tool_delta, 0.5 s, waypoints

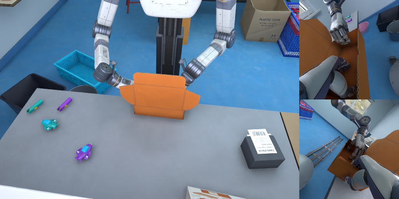R -74 812 766, 26 96 -4, 95 -26 -14, 5, tips 16 39 122, 20 58 124, 5 59 123, -12 60 121, -27 63 109. L 94 832 752, 0 100 -1, 94 1 34, 60, tips 15 -10 124, 21 -85 125, 4 -85 125, -13 -87 122, -27 -89 109. Base. Camera 1608, -1 74 68, 100 1 0

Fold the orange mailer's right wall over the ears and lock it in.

R499499513534500501501t499498501i500501500m500500501r500498500l500498500 L500503508499501500503t500501500i500500500m500499500r500500500l500500500 B500500500
